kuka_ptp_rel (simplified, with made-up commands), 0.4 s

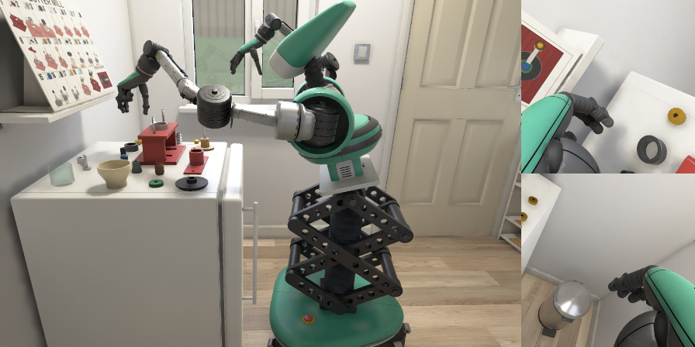R joints 38 111 27 118 112 -89 36, 408 -303 1114, 0 0 -100, 100 0 0, 96, tips 15 -12 123, 21 106 124, 4 106 125, -13 107 122, -28 104 102. L joints 113 11 -63 55 55 -85 25, 730 59 1000, 2 9 -100, -98 18 0, 69, tips 15 -5 125, 23 -88 125, 6 -89 125, -10 -40 66, -22 -39 60. Torso joints 117. Base. Camera 105 1184 1219, 15 -93 -35, -99 -16 2

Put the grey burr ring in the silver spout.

R: PTP_REL {A1 0.09, A2 0.02, A3 0.06, A4 -0.09, A5 0.07, A6 -0.09, A7 -0.06}
L: PTP_REL {A1 -4.64, A2 -2.42, A3 -6.20, A4 -3.98, A5 -3.63, A6 8.00, A7 -0.91}
